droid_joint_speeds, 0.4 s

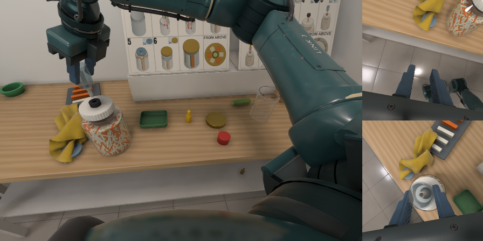R joints 106 26 -86 92 -88 75 30, 530 -17 275, 36 31 -88, 63 -78 -1, 36. L joints 70 62 -44 139 -95 99 47, 368 205 224, 40 -16 -90, -40 -92 -1, 28. Torso joints 393. Camera 99 -41 474, 61 -36 -71, -51 -86 0

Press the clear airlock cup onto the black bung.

[-0.01, 0.01, -0.01, 0.02, -0.02, -0.01, 0.01, 0.77, 0.00, 0.00, 0.00, 0.00, 0.00, 0.00, 0.00, 0.75, 0.000]
